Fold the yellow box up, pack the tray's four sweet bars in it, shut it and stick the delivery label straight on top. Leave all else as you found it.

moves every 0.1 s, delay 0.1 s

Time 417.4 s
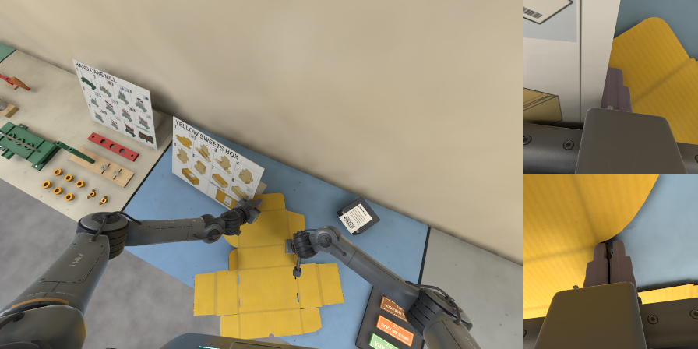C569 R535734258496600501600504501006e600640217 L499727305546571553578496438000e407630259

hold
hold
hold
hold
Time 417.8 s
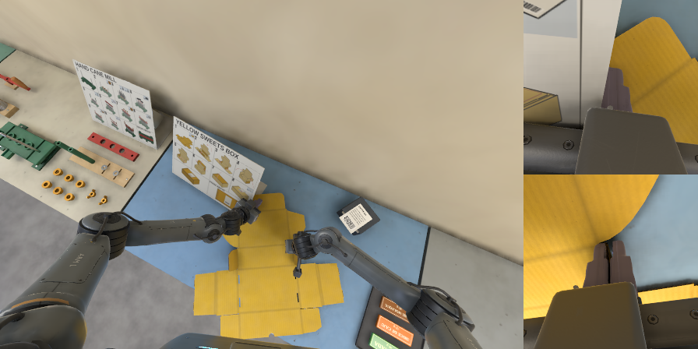C569 R535734258496600502600504501006e601640217 L499728305546571553578495438000e407630259

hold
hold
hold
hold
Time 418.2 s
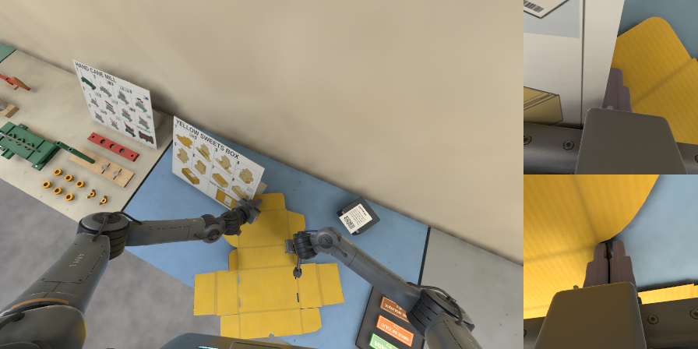C569 R535734258496600502600504501006e601640217 L499728305546571553578495438000e407630259

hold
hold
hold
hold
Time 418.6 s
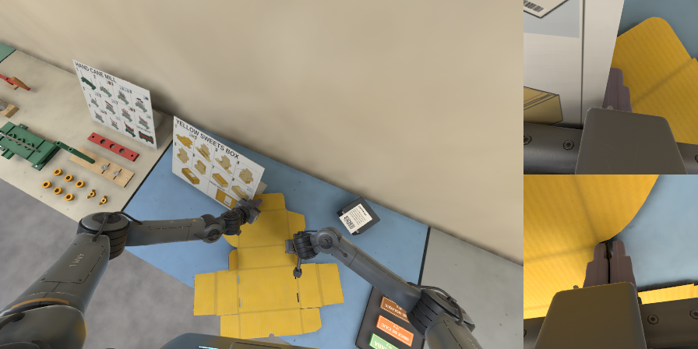C569 R535734258495600502600505501006e601640217 L499728305546571553578495438000e407630259

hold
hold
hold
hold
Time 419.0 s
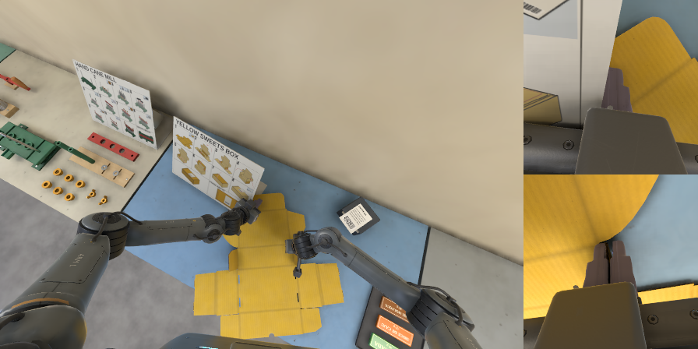C569 R535734258496600502600504501006e601640217 L499728305546571553578495438000e407630259

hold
R515505488
hold
hold
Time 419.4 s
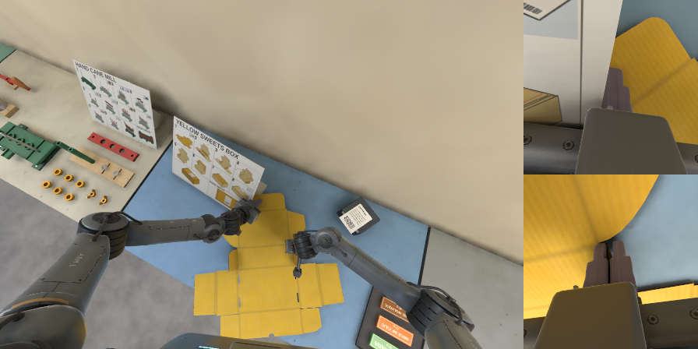C569 R535734258496600502600504501006e601640217 L499728305546571553578495438000e407630259

hold
hold
hold
hold
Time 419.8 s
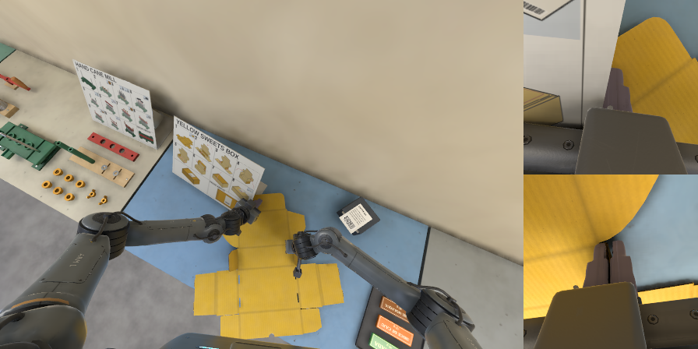C569 R535734258496600502600504501006e601640217 L499728305546571553578495438000e407630259

hold
hold
hold
hold
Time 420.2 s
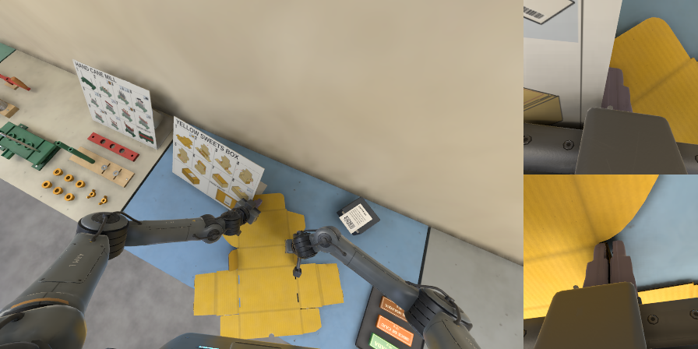C569 R535734258496600502600504501006e600640217 L499728305546571553578496438000e407630259

hold
hold
hold
hold
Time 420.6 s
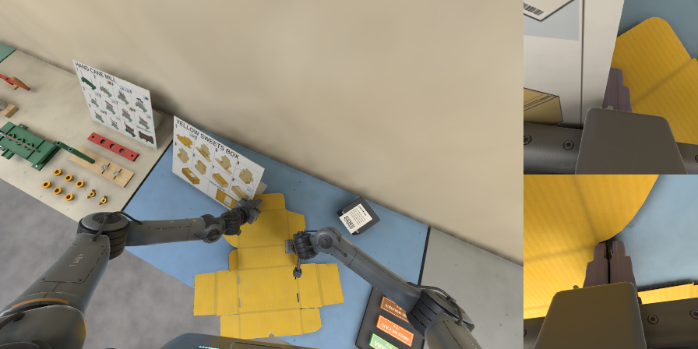C569 R535734258496600502600504501006e601640217 L499728305546571553578495438000e407630259

hold
hold
R515505489498498494500
R515505489
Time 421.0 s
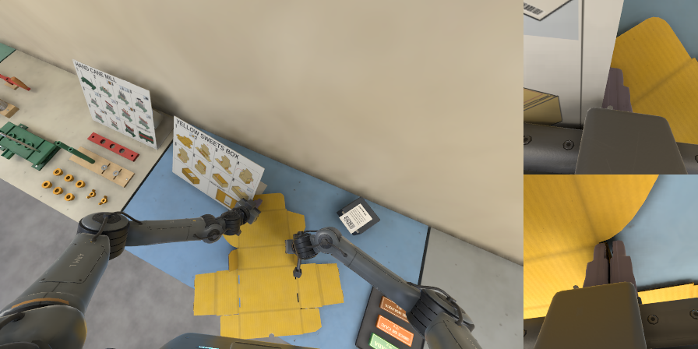C569 R535734258496600502600504501006e601640217 L499728305546571553578495438000e407630259

R515505488498497495500 L487505510
hold
L486505510
R516505488498497495500
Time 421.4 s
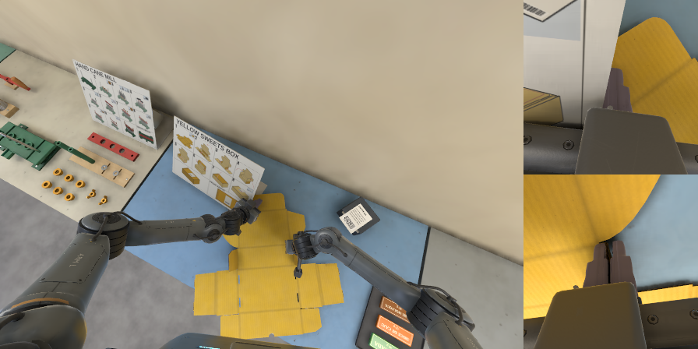C569 R535734258496600502600504502006e601640217 L499728305546571553578495438000e407630259

R516505488
R516505488498497494500
hold
R516505487 L486505511
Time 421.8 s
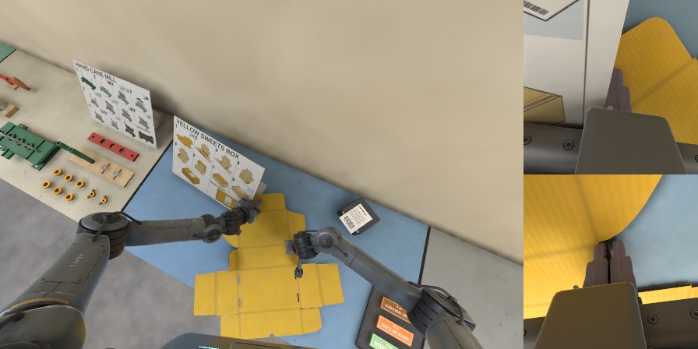C569 R535734258495600502600504504007e601640217 L499728305546571553578495438000e407630259

R516505487498497494500e505497501
hold
hold
hold
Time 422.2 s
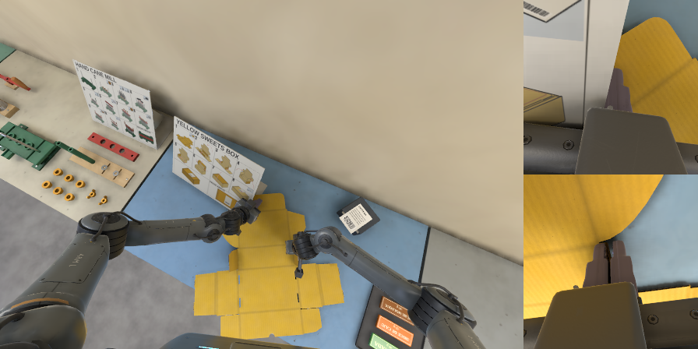C569 R535734258496600502600504505007e602639218 L499728305546571553578495438000e407630259

L486506511
hold
hold
hold
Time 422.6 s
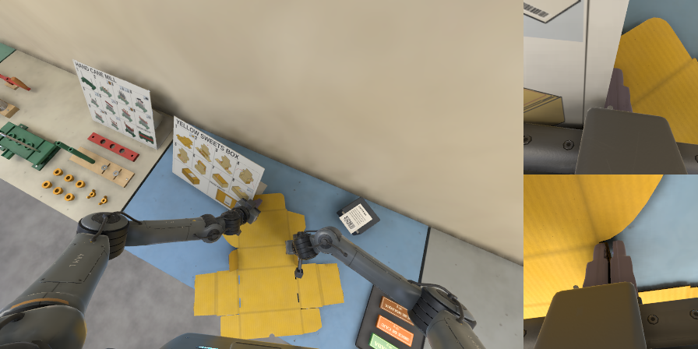C569 R535734257496600502600504505007e602639218 L499728305546571553578495438000e407630259

hold
hold
hold
hold
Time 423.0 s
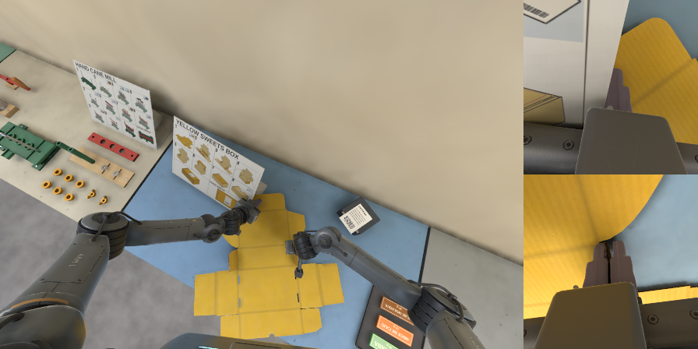C569 R535734258496600502600504506007e602639218 L499728305546571553578495438000e407630259

hold
hold
hold
hold
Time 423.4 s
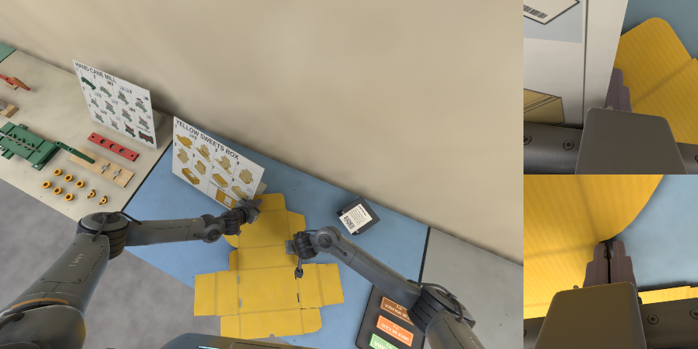C569 R535734257496600502600504506007e601639218 L499728305546571553578495438000e407630259

hold
hold
hold
hold
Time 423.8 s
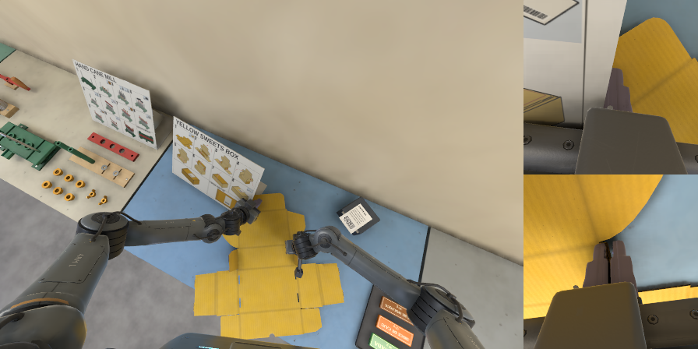C569 R535734257496600502600504506007e601639218 L499728305546571553578496438000e407630259

hold
hold
R516505487
hold
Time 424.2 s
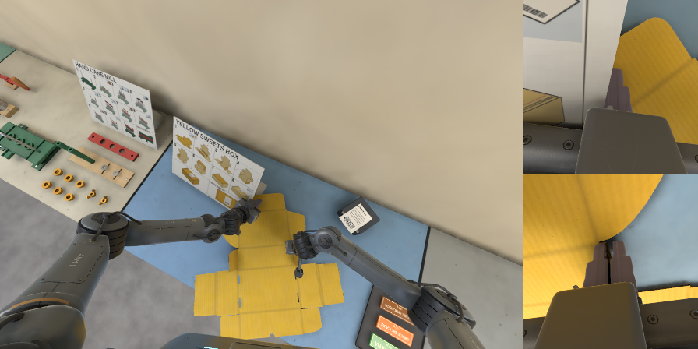C569 R535734257496600502600504506007e602639218 L499728305546571553578495438000e407630259

hold
hold
hold
hold
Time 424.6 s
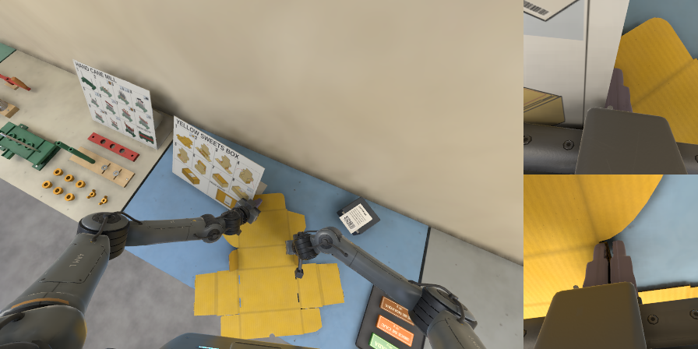C569 R535734257496600502600504506007e602639218 L499728305546571553579496438000e407630259

hold
hold
hold
hold
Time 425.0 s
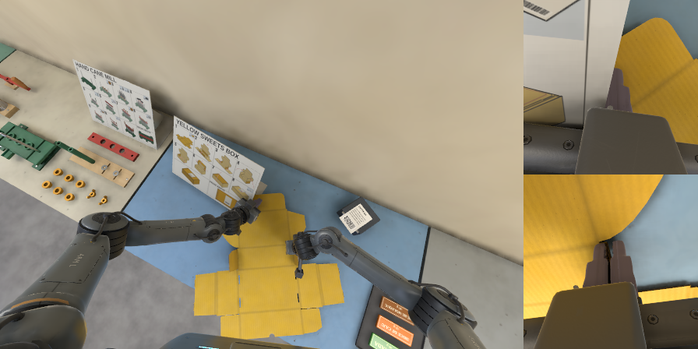C569 R535734257496600502600504506007e602639218 L499728305546571553578495438000e407630259

hold
hold
hold
hold
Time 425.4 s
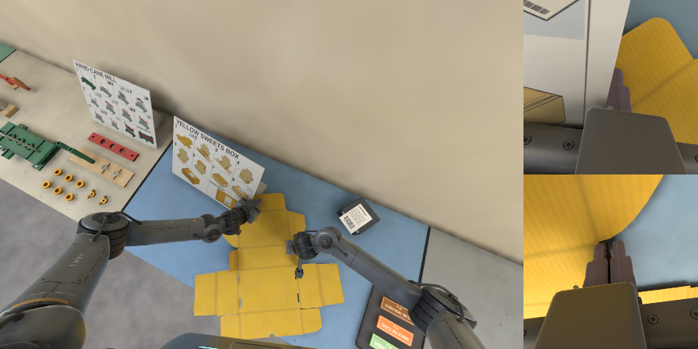C569 R535734257496600502600504506007e602639218 L499728305546571553578495438000e407630259

hold
hold
R516505487
hold
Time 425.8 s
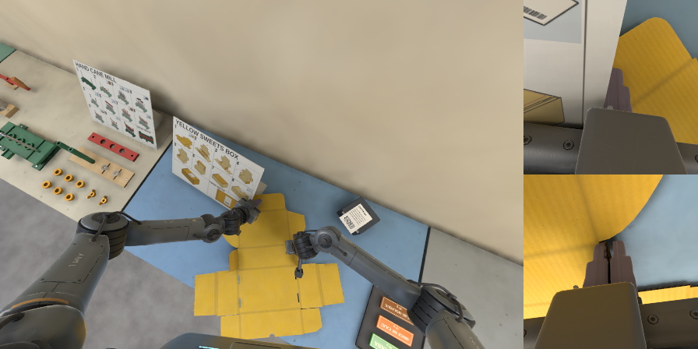C569 R535734257496600502600504506007e601639218 L499728305546571553578496438000e407630259

hold
hold
hold
hold
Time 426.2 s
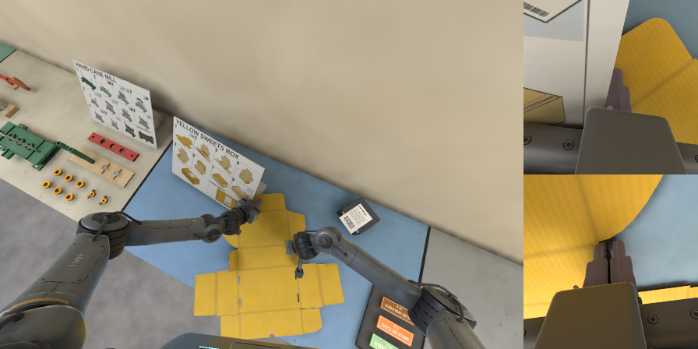C569 R535734257496600502600504506007e602639218 L499728305546571553578495438000e407630259

hold
hold
hold
hold
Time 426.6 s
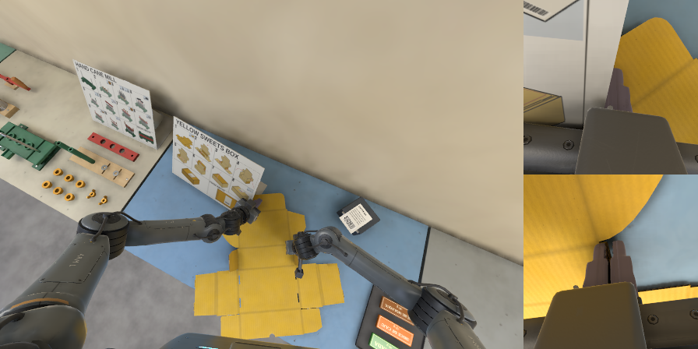C569 R535734257496600502600504506007e602639218 L499728305546571553578495438000e407630259

hold
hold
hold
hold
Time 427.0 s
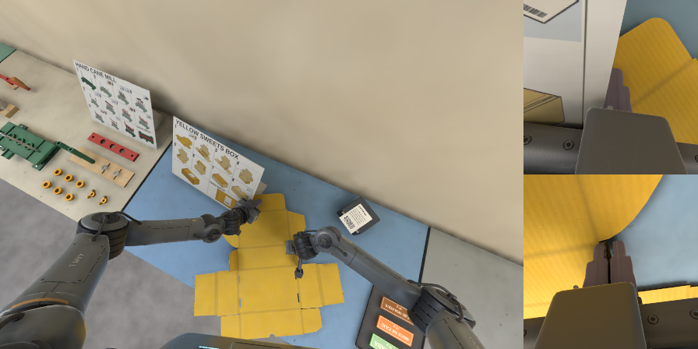C569 R535734257496600502600504506007e602639218 L499728305546571553578495438000e407630259

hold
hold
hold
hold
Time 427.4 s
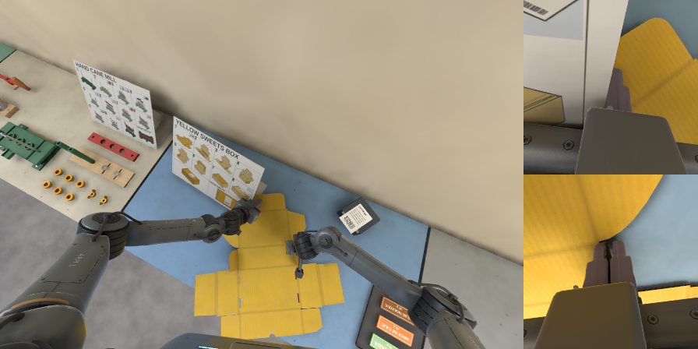C569 R535734257496600502600504506007e602639218 L499728305546571553578495438000e407630259

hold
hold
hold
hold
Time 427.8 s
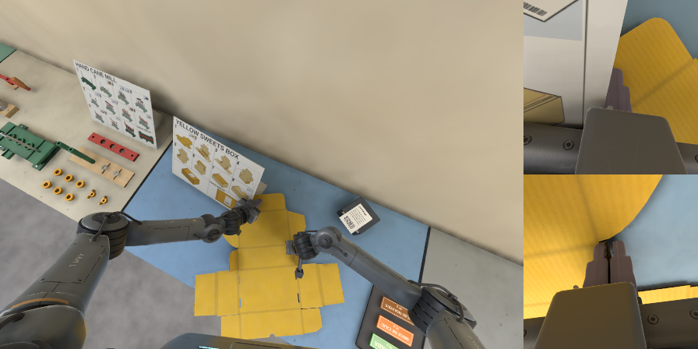C569 R535734257496600502600504506007e602639218 L499728305546571553578495438000e407630259

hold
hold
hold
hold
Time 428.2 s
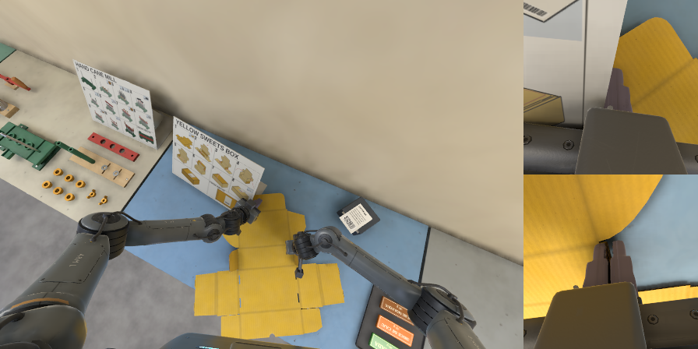C569 R535734257496600502600504506007e602639218 L499728305546571553578496438000e407630259

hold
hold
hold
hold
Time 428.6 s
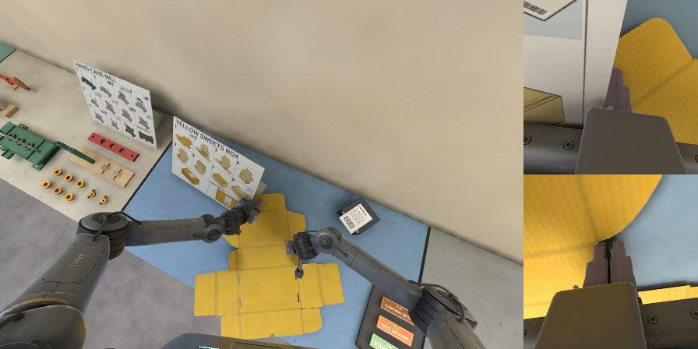C569 R535734257496600502600504506007e602639218 L499728305546571553578495438000e407630259

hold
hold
R516505487499498495500
hold
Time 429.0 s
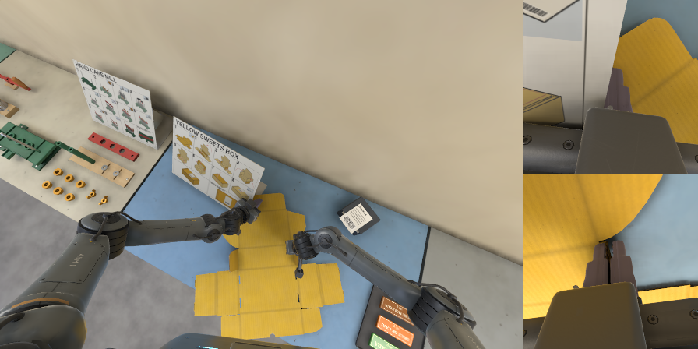C569 R535734257496600502600504506007e602639218 L499728305546571553578495438000e407630259

L486506511
hold
R516505487498497494500
hold
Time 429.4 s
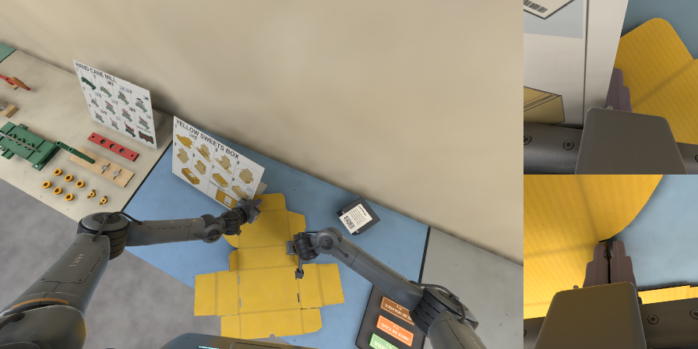C569 R535734257496600502600504506007e602639218 L499728305546571553578496438000e407630259

hold
L486506512
R516505487498497495500
hold
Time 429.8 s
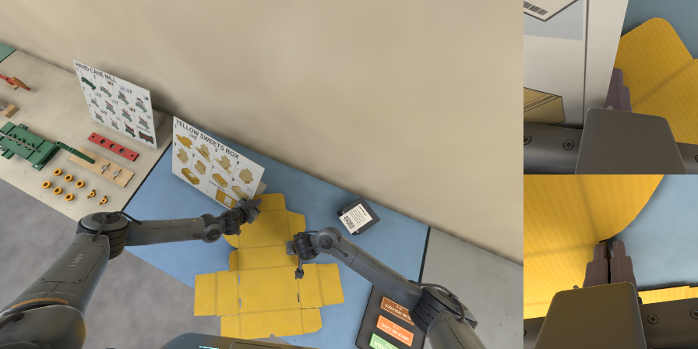C569 R535734257496600502600504507007e602639218 L499728305546571553578495438000e407630259

hold
R516505487498497494500
hold
hold
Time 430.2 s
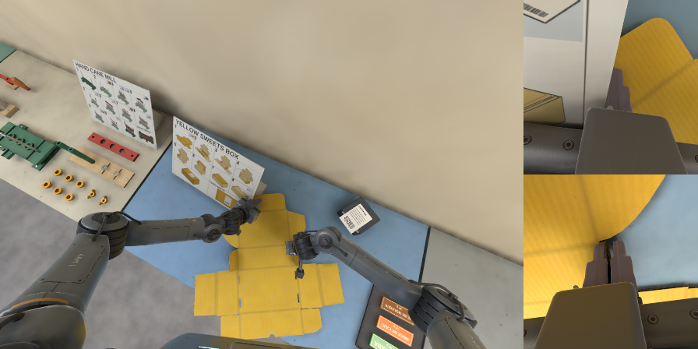C569 R535734257496600502600504508007e602639218 L499728305546571553578496438000e407630259

hold
hold
hold
hold
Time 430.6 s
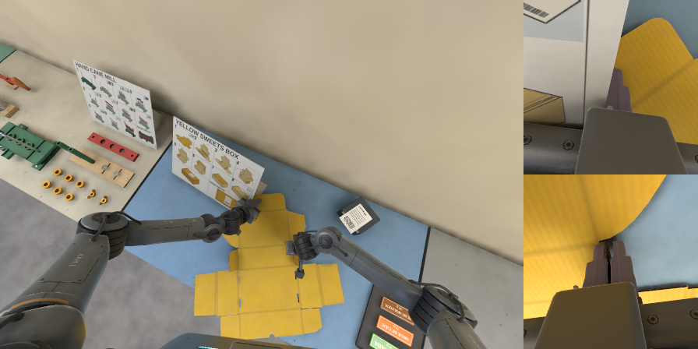C569 R535734257496600502600504509007e602639218 L499728305546571553578495438000e407630259

hold
hold
hold
R516505487
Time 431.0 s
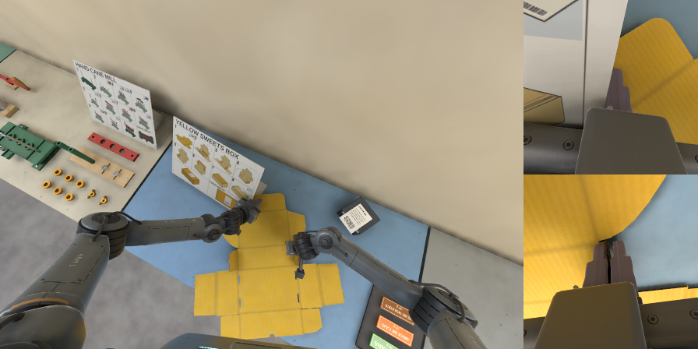C569 R535734257495600502600504509007e602639218 L499728305546571553578496438000e407630259

hold
hold
hold
hold
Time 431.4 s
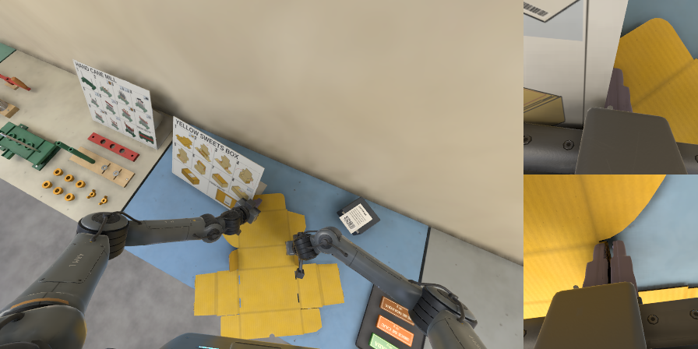C569 R535734257496600502600504509007e602639218 L499728305546571553578496438000e407630259

hold
hold
hold
hold
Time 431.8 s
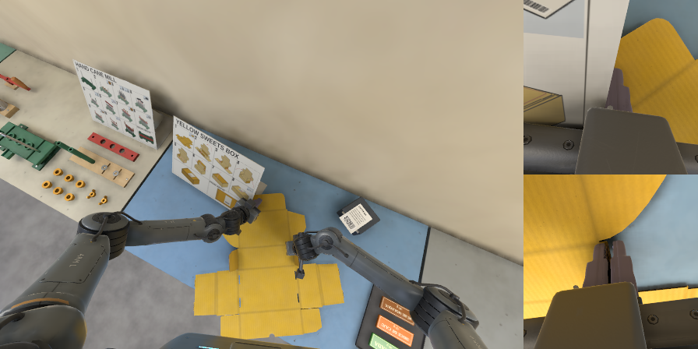C569 R535734257495600502600504509007e603639218 L499728305546571553579496438000e407630259

R516505487
hold
hold
R516505487
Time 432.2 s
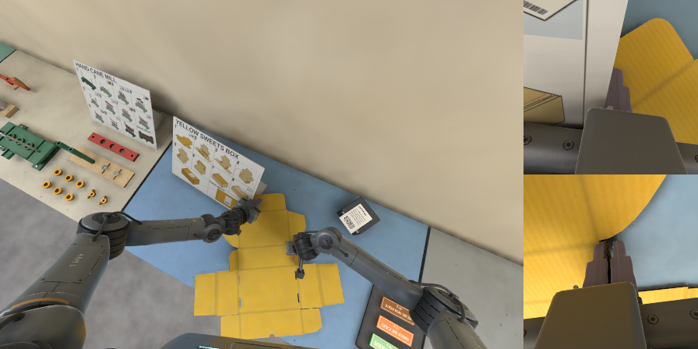C569 R535734257496600502600504509007e602639218 L499728305546571553578496438000e407630259

hold
hold
hold
hold
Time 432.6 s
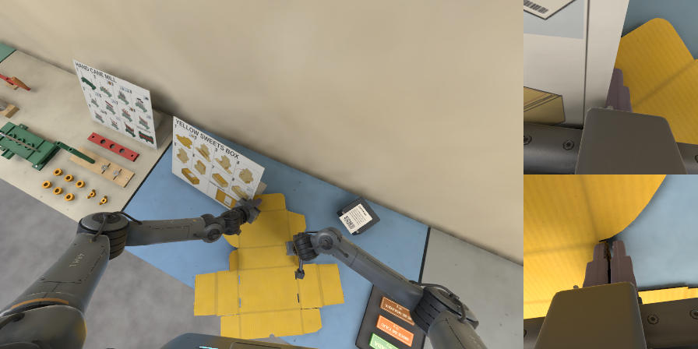C569 R535734257495600503600504509007e603639218 L499728305546571553579495438000e407630259

hold
hold
R516505487
hold
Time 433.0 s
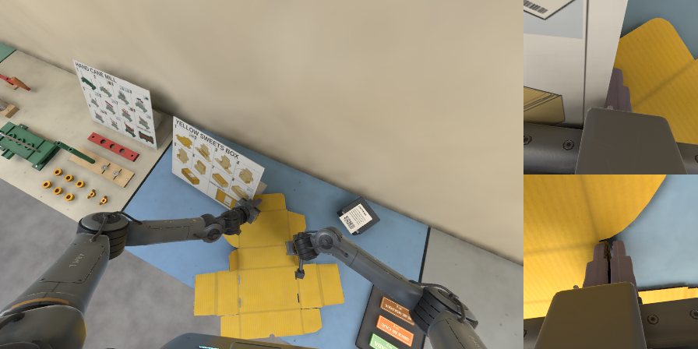C569 R535734257496600502600504509007e602639218 L499728305546571553578495438000e407630259

hold
hold
hold
hold
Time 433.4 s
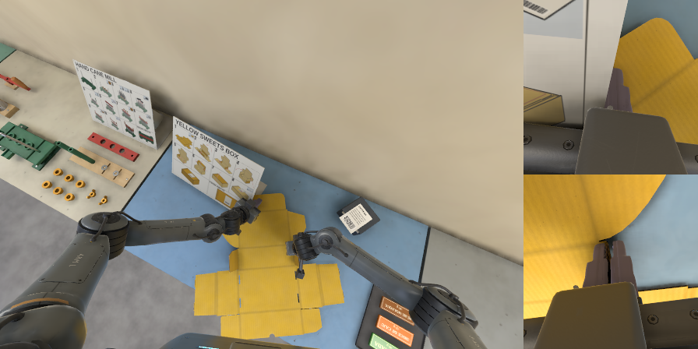C569 R535734257496600502600504509007e602639218 L499728305546571553578495438000e407630259

hold
hold
hold
hold
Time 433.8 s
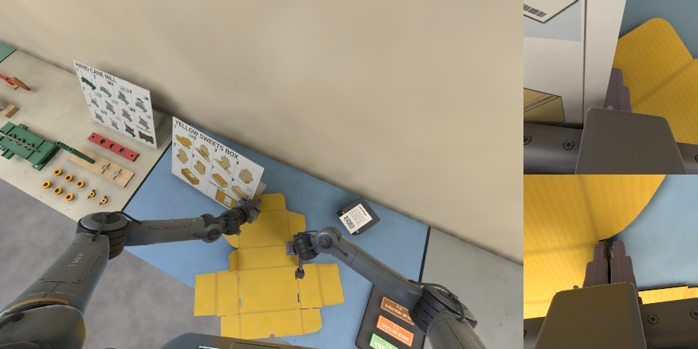C569 R535734257496600502600504509007e602639218 L499728305546571553578496438000e407630259

hold
hold
hold
hold
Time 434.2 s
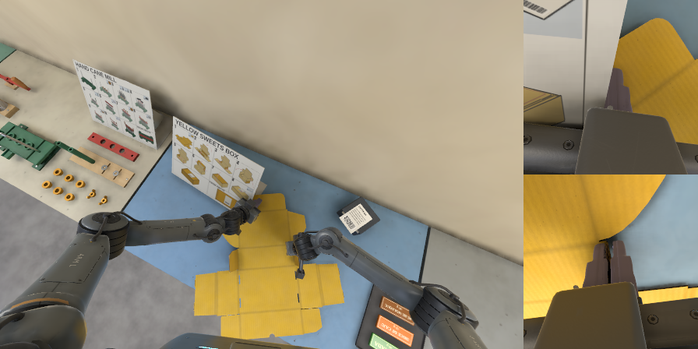C569 R535734257495600502600504509007e603639218 L499728305546571553579496438000e407630259

hold
R516505487
hold
hold
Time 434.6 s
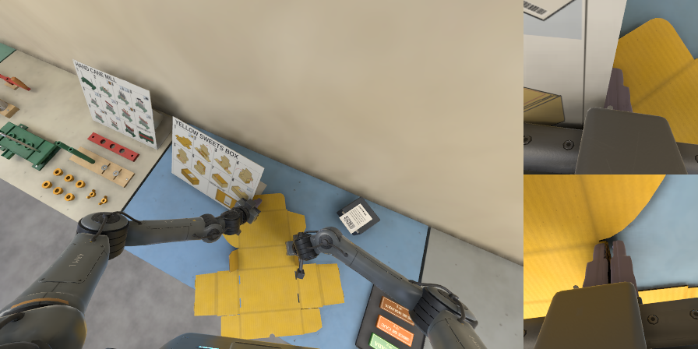C569 R535734257496600502600504509007e602639218 L499728305546571553578495438000e407630259

hold
hold
hold
hold
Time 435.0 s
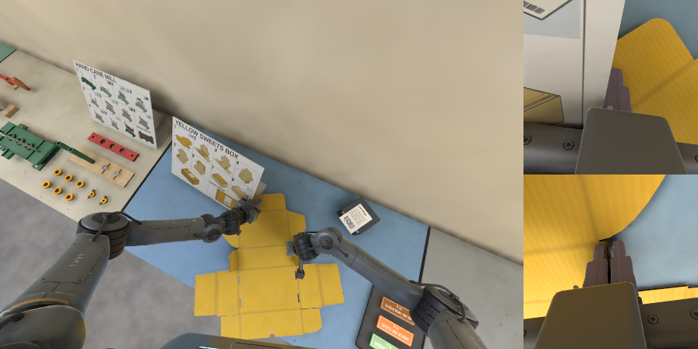C569 R535734257495600502600504509007e603639218 L499728305546571553578495438000e407630259

hold
hold
hold
hold
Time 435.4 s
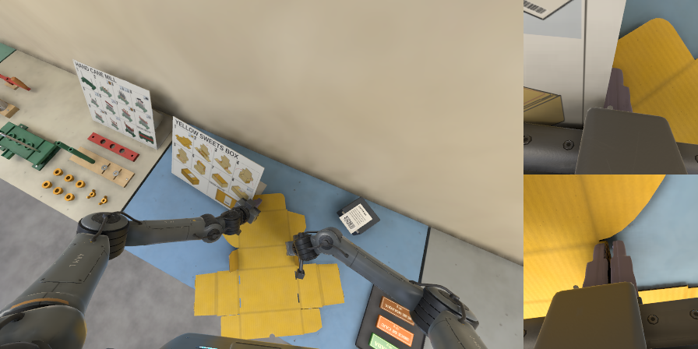C569 R535734257496600502600504509007e603639218 L499728305546571553578496438000e407630259

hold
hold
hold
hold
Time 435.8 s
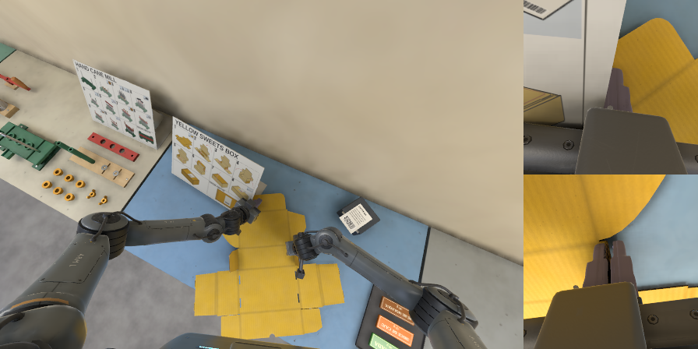C569 R535734257496600502600504509007e602639218 L499728305546571553578496438000e407630259

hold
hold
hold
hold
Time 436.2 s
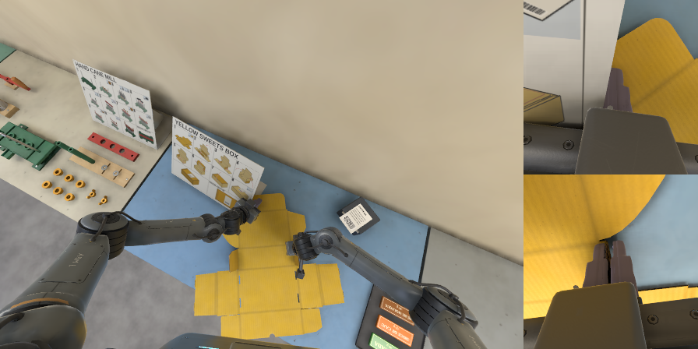C569 R535734257496600502600504509007e602639218 L499728305546571553578495438000e407630259

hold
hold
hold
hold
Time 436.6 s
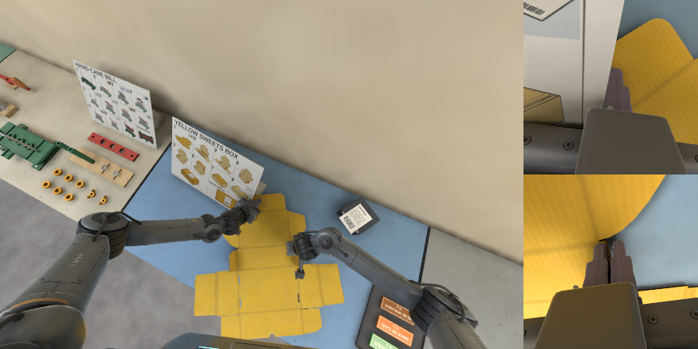C569 R535734257496600502600504509007e602639218 L499728305546571553578496438000e407630259

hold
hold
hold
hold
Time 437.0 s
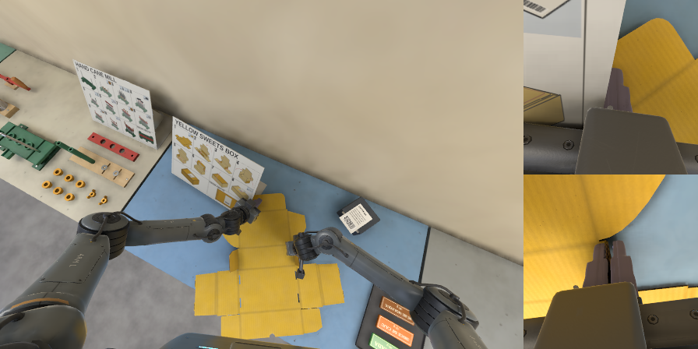C569 R535734257496600502600504509007e603639218 L499728305546571553578496438000e407630259

L486505511
hold
hold
hold
hold
